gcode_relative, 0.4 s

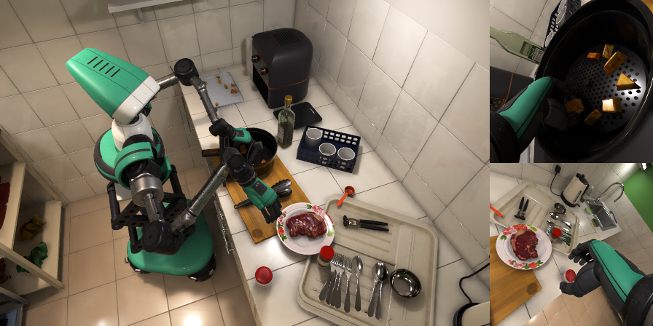R 391 -532 262, -1 0 -100, 55 -84 0, 54, tips 15 12 124, 21 81 126, 4 81 126, -12 82 122, -27 84 109. L 478 -83 55, 3 24 -97, -99 14 1, 26, tips 15 -26 124, 24 -66 125, 6 -66 125, -10 -43 56, -22 -42 51. Base. Camera 171 -998 1123, 20 60 -77, 93 -36 -4

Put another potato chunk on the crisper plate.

T2 G91 G1 X0.7 Y0.6 Z0.2 A0.2 B-0.1 C0.0 S37.8
T2 M100 (thumb) -0.2 5.9 0.2
T2 M100 (index) 0.1 -6.6 0.1
T2 M100 (middle) 0.0 -6.8 0.2
T2 M100 (ring) 0.1 1.9 4.2
T2 M100 (little) 0.0 1.7 3.3
